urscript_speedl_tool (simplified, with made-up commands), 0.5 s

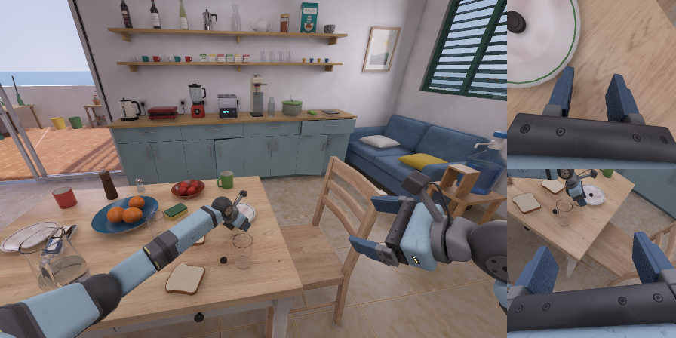R 229 275 309, -53 40 75, 63 -40 66, 94. L -47 597 670, 39 82 41, 72 1 -69, 42. Camera 663, 0 45 89, 100 0 0

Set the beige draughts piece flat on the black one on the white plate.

right: speedl(in_tool([0.000, 0.000, 0.000, 0.00, 0.00, 0.00]), a=5)
right: rq_move(0)
left: speedl(in_tool([-0.029, -0.053, -0.019, 0.34, 0.07, -0.50]), a=5)
left: rq_move(141)
